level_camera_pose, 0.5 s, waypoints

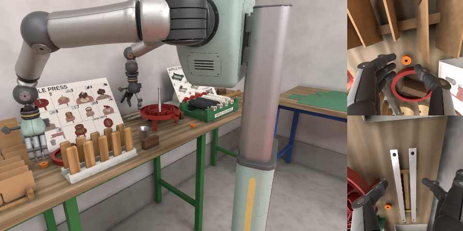R -243 418 1335, 0 100 0, -71 0 70, 76, tips 0 -48 145, 23 103 129, 0 46 146, -23 101 131. L -522 432 783, 0 100 -1, -49 1 87, 40, tips 0 30 145, 23 -28 146, 0 -28 147, -23 -28 146. Base. Camera 499, 0 34 94, 100 1 0
R439604584500600500429500570076t500500500i500500500m500500500r500500500 L370608446500600499451501587040t500500500i500500500m500500500r500500500 B500500500

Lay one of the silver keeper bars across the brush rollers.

R439604584500600500428500570076i500499500m500501500r500501499 L369609445500600499450500587041t500501500i500501501
